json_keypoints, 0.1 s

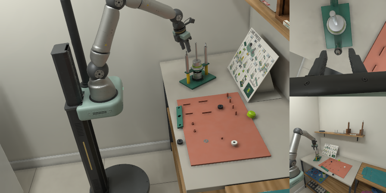R 547 183 252, 21 12 -97, 48 -88 -1, 44. Base. Camera 310 -1575 1086, -2 84 -54, 99 -6 -13
{"arm": {"points": [521.9, 168.7, 368.1, 532.2, 211.3, 251.9, 562.5, 155.3, 251.5]}, "base": [0.0, 0.0, 0.000]}

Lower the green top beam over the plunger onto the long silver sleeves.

{"arm": {"points": [510.8, 145.7, 401.3, 526.2, 190.7, 286.6, 548.4, 131.1, 283.9]}, "base": [0.0, -0.1, 0.000]}
